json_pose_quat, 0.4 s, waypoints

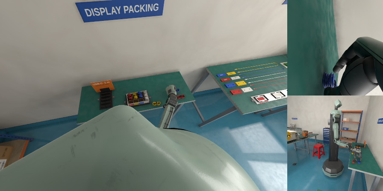R 614 325 806, 75 -3 -66, 20 96 19, 22, tips 19 27 149, 20 86 150, 8 52 89, -14 48 79. Base. Head 56 59. Camera 69 56 1597, 29 43 -85, 83 -56 0
{"arm": {"position": [0.614, 0.325, 0.806], "rotation": [0.411, 0.133, 0.901, 0.044], "gripper": 0.022, "thumb": [0.019, 0.027, 0.149], "index": [0.020, 0.086, 0.150], "middle": [0.008, 0.052, 0.089], "ring": [-0.014, 0.048, 0.079]}, "base": [0.000, 0.000, 0.000], "head": [0.972, 1.024]}

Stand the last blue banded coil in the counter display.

{"arm": {"position": [0.614, 0.326, 0.803], "rotation": [0.412, 0.136, 0.900, 0.042], "gripper": 0.012, "thumb": [0.019, 0.034, 0.149], "index": [0.021, 0.078, 0.150]}, "head": [0.971, 1.024]}
